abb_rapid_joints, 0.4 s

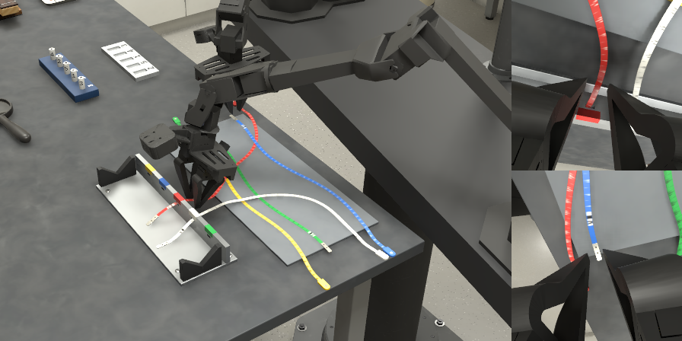R joints 51 31 93 0 56 129, 345 -119 33, -1 -1 -100, 98 20 -1, 16. L joints 41 48 63 -13 60 58, 516 122 26, 24 5 -97, -20 98 0, 24. Camera 842 1137 859, -32 -74 -59, -92 39 1
T_ROB_R: MoveAbsJ [50.9,31.1,93.2,0.0,56.1,129.4], vmax, fine, tool0;
T_ROB_R: g_MoveTo 16.3;
T_ROB_L: MoveAbsJ [41.3,48.4,63.3,-12.9,60.3,58.5], vmax, fine, tool0;
T_ROB_L: g_MoveTo 24.0;

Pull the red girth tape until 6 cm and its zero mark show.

T_ROB_L: MoveAbsJ [41.7,47.7,64.6,-13.1,59.6,58.9], vmax, fine, tool0;
T_ROB_L: g_MoveTo 0.0;
